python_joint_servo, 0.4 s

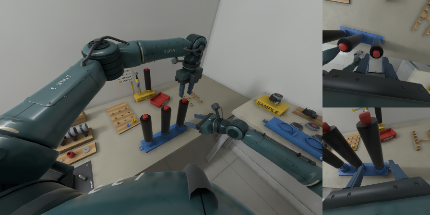R joints 44 42 -65 104 62 -30 -6, 512 -41 157, 47 72 -51, 84 -54 0, 70. L joints 99 7 -96 59 -79 91 -82, 553 19 292, 0 0 -100, 71 -70 -1, 40. Torso joints 379. Base. Head 15 43. Camera 109 21 602, 70 19 -69, 26 -97 0
right.servo_j([0.768, 0.738, -1.127, 1.810, 1.075, -0.524, -0.105])
right.gripper.move(0.070)
left.servo_j([1.736, 0.114, -1.674, 1.038, -1.386, 1.589, -1.429])
left.gripper.move(0.040)
torso.move(0.379)
base.move(0.000, 0.000, 0.000)
head.move(0.263, 0.758)

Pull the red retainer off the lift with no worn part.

right.servo_j([0.829, 0.560, -1.146, 1.637, 1.062, -0.547, -0.121])
right.gripper.move(0.064)
left.servo_j([1.715, 0.116, -1.684, 1.048, -1.398, 1.566, -1.423])
left.gripper.move(0.033)
head.move(0.261, 0.757)
